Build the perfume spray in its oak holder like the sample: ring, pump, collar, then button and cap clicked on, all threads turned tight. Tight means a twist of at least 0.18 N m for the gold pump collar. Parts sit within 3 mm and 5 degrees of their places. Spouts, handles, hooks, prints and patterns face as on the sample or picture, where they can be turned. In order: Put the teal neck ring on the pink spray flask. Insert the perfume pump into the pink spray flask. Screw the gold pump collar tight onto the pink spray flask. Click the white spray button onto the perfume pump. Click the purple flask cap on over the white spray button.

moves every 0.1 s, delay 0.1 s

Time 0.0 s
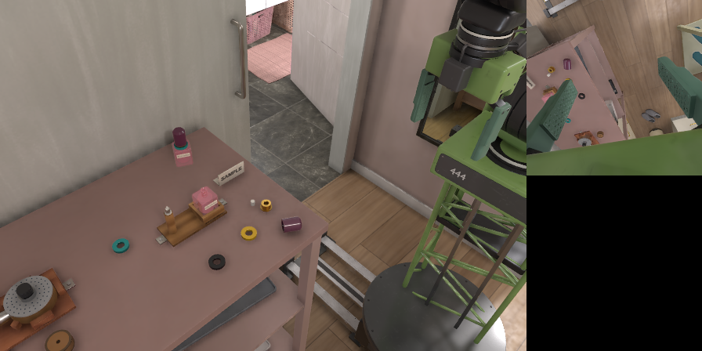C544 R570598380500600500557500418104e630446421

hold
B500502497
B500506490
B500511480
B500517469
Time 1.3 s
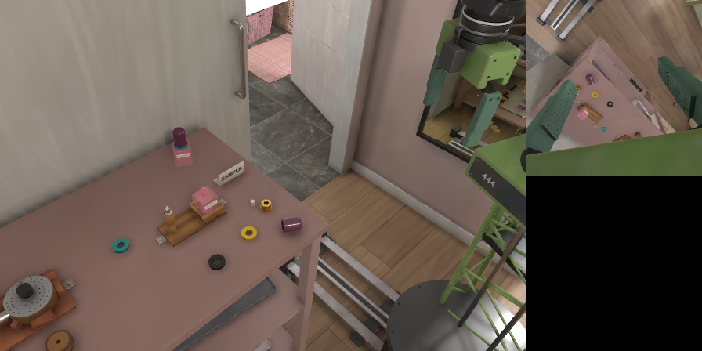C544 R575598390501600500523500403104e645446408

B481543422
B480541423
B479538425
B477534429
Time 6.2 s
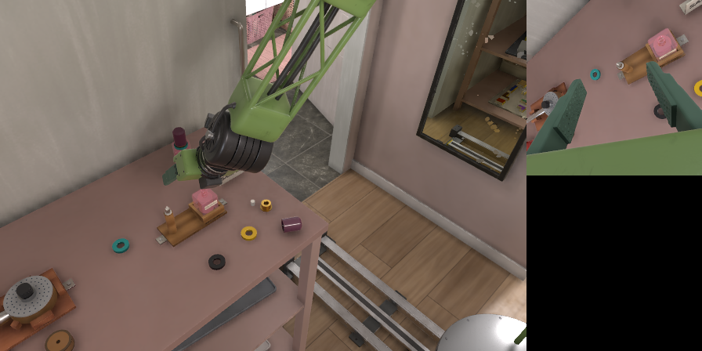C544 R454651411448574544582529549076e551509383

R450525499510481501500
R452527499510481501500
R453530498510481501500
R455533499510482500500
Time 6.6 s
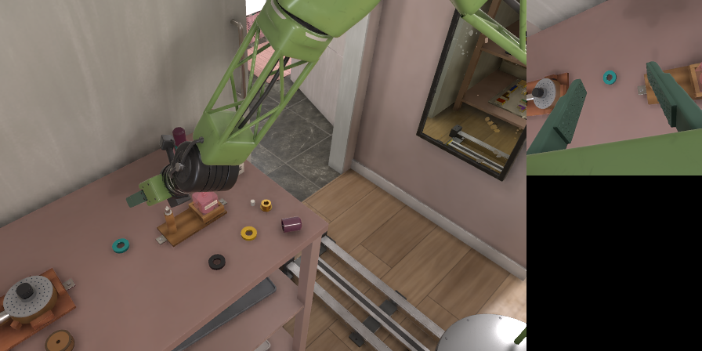C544 R432663410437567538564519574076e539526385

R458536499511482500500
R464539500510484500500
R470541500508487500500
R479536500505490500500
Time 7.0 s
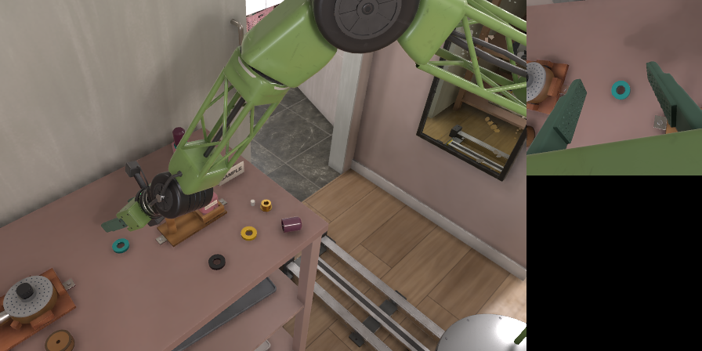C544 R413679408428563530543505590076e528547387

R489527501503494500500
R496512502
R499504501
R500500501500500500500
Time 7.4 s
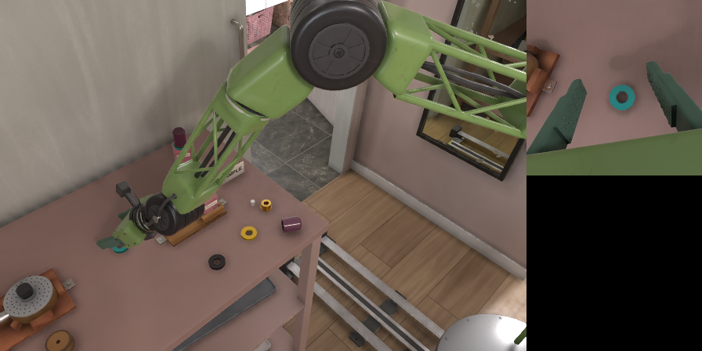C544 R407691408426562526534500594076e523559389

hold
hold
R500507500500500500477
R500516500
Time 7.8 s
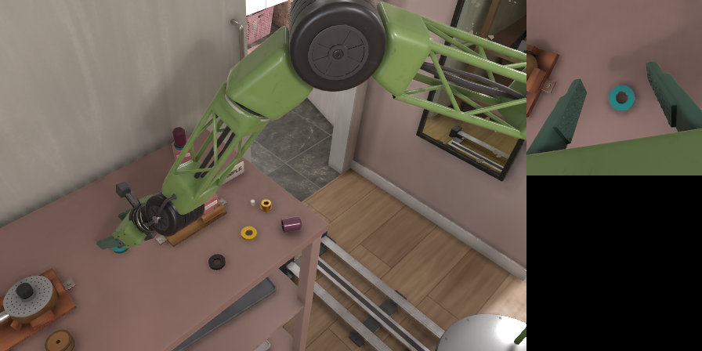C544 R407691408426562526533500594076e523559389

R499522500
R499521500
R500517500
R500513500
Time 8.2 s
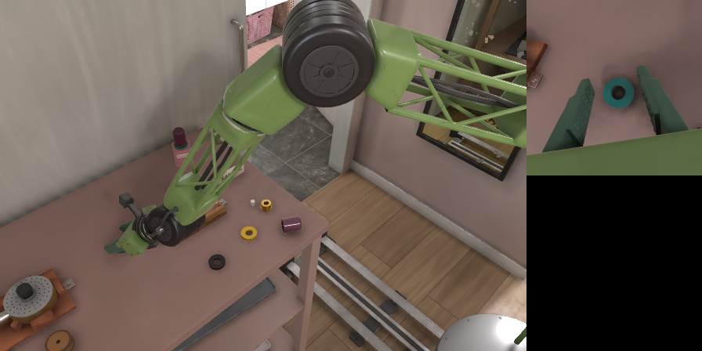C544 R407701408426562526533500594053e521566389

hold
R500503500
hold
R500500500500500500478
hold
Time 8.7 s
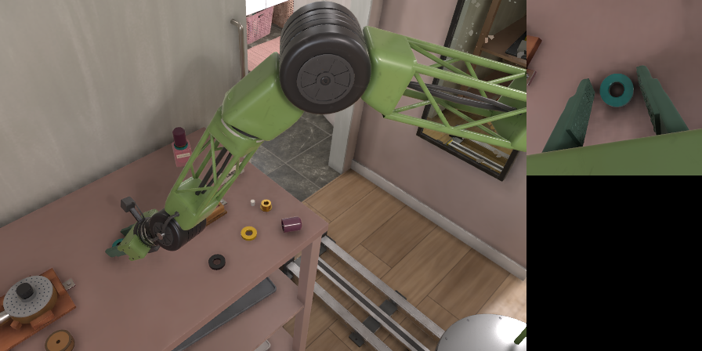C544 R407703408426562526533500594053e520569389

hold
hold
hold
R500500500500500500492
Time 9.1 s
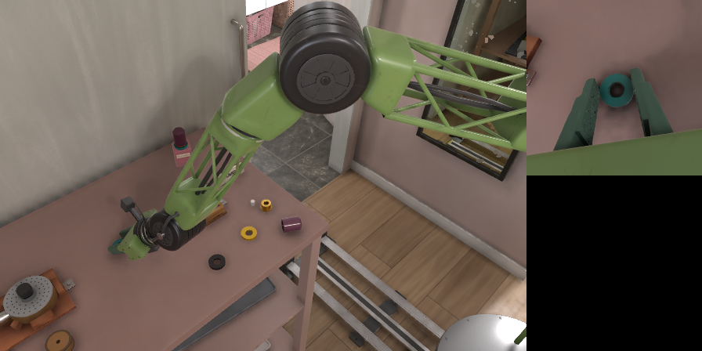C544 R407703408426562526533500594038e520569389

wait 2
R500487500
R500473500
R501462500
R502459501
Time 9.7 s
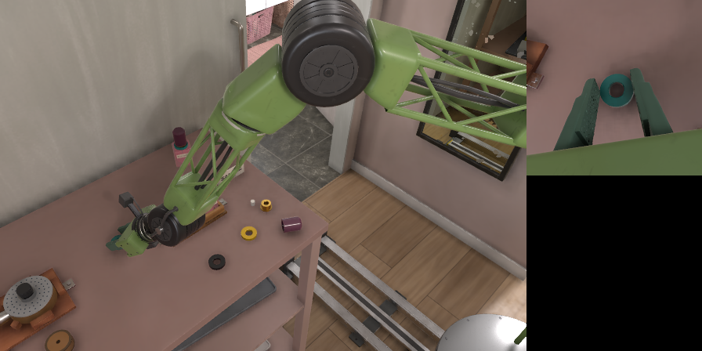C544 R407697408426562526533500594038e521564389

R511460506500502500500
R523463513500504500500
R534472520500505500500
R541482525500506499500
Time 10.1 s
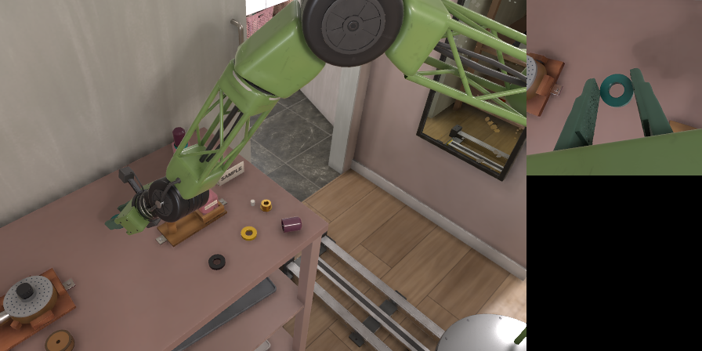C544 R412680411426561528536500593038e528548390

R545490527500507499500
R547495528500507500500
R547499528500507500500
R547502528500507499500
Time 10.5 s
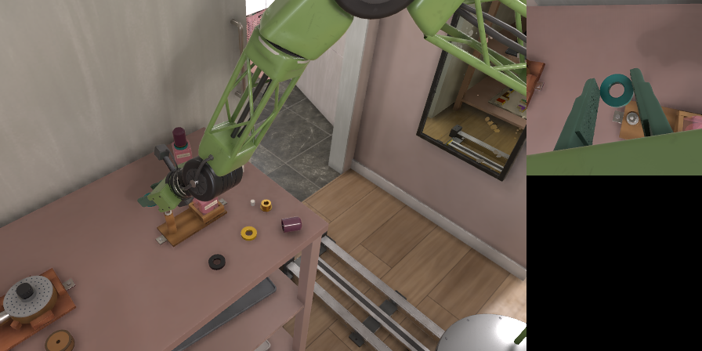C544 R432674422429561535545500590038e534535395

R546506527500507499500
R543509525500506500500
R533512520500505500500
R522513513
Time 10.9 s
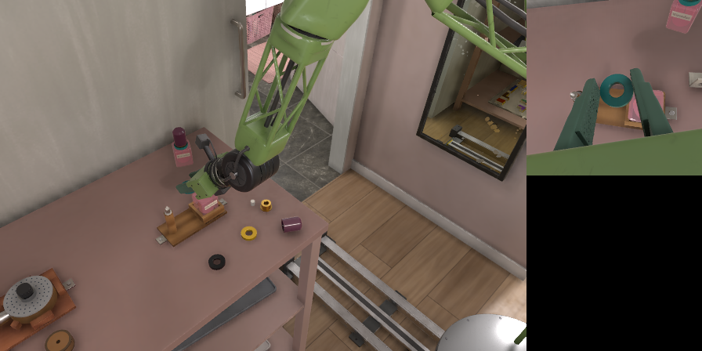C544 R452676434433562541553500585038e538530402

R510509506
R503503502
hold
hold
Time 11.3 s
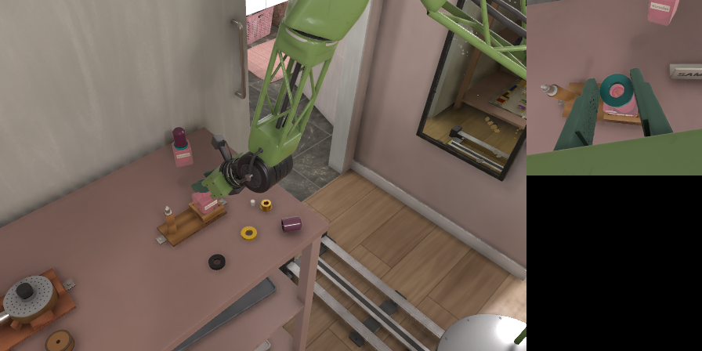C544 R458679437434562543555500584038e537531405

R499504500
R499508500
R499510500
R500511500
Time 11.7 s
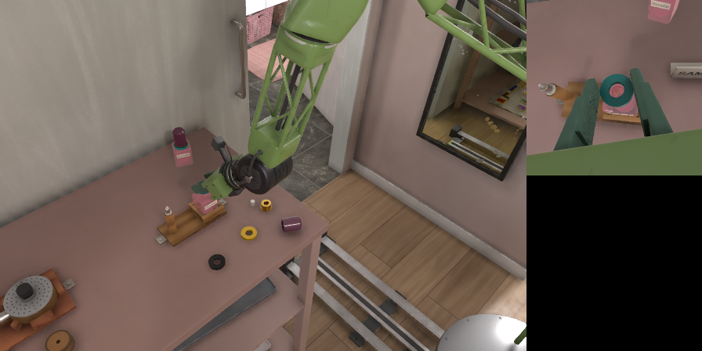C544 R457681437434562543555500584038e537533405

R501511500
R500510501
R500505501
hold
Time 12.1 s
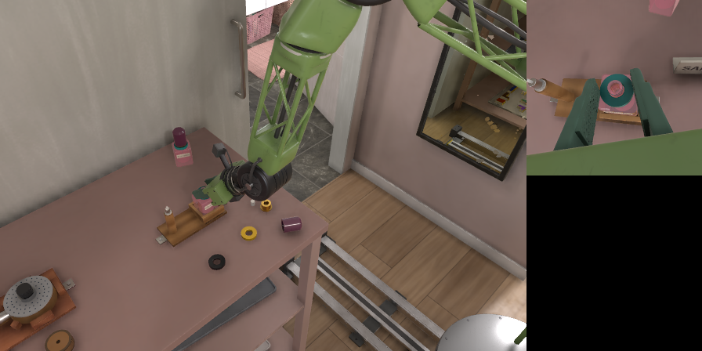C544 R457686437434562543555500584038e535537405

hold
R500500500501501500510
R500500500501501500506
R500500499500500500500
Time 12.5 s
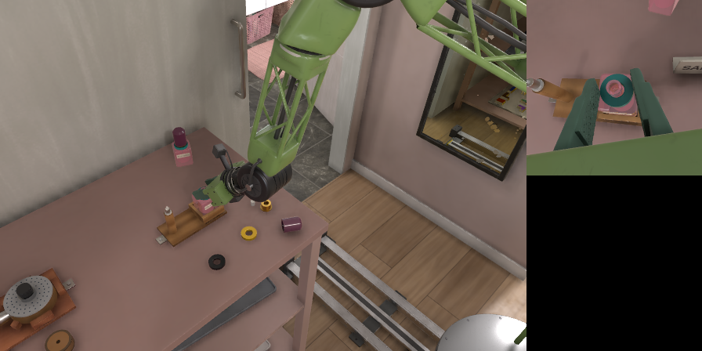C544 R457686438434562544555500583041e534537405

R500500500
R500499500500500500509
R500497500
R500496500
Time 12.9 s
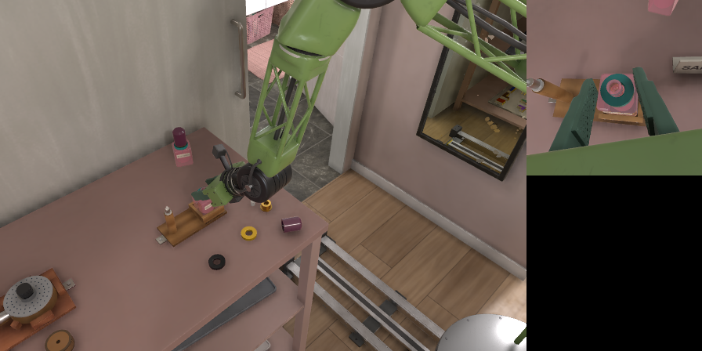C544 R457686437434562544555500583046e534537405

hold
hold
hold
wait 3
R496489497500498500500
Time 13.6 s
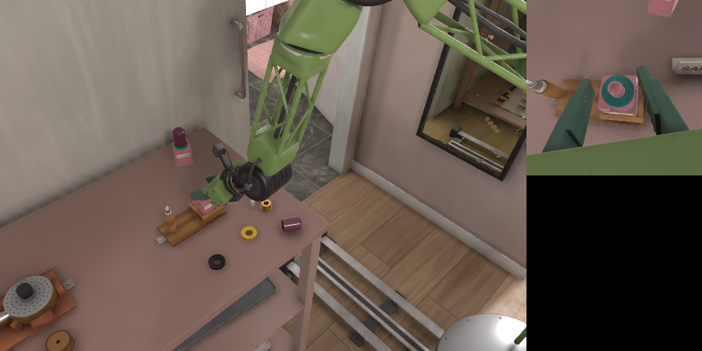C544 R457685437434562544555500583053e535536405

R490479492500496500482
R481475483500493500500
R471479474500492500500
R465486469499491500500
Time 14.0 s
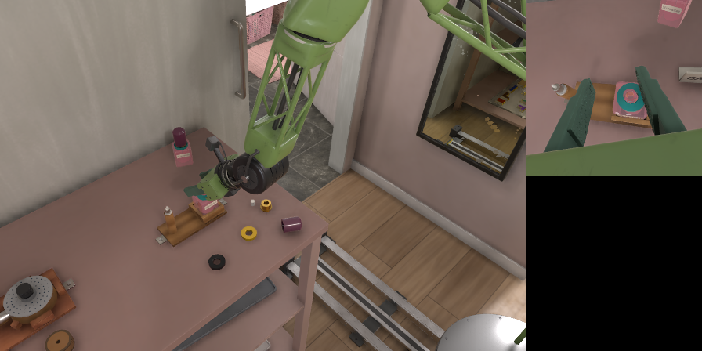C544 R453678434432561540550500586046e537531403

R465493469499491500500
R473502478500494500500
R482508485500496500500
R492506493
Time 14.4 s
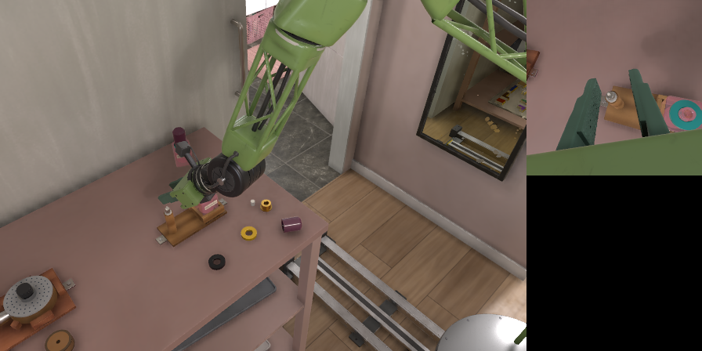C544 R439675422428562532540500592035e536532397

R498502499
R500500500
hold
R500502500500500500489
